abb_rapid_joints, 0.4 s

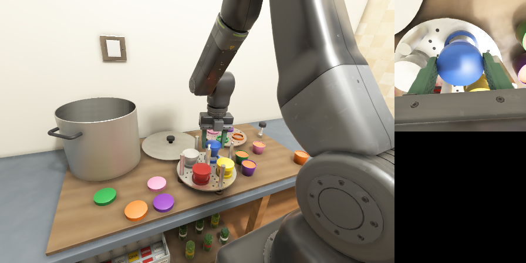R joints 1 43 99 0 37 20, 500 -70 102, 0 0 -100, -34 -94 0, 58. Torso joints 515. Base. Camera 9 272 451, 78 -43 -45, -46 -89 7
MoveAbsJ [0.6,43.4,99.1,-0.3,37.3,19.5], vmax, fine, tool0;
g_MoveTo 58.3;
Set_torso [515.5];
Set_base [0.0,0.0,0.0];

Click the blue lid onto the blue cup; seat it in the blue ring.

MoveAbsJ [0.7,44.1,99.3,-0.3,36.6,19.5], vmax, fine, tool0;
g_MoveTo 45.3;
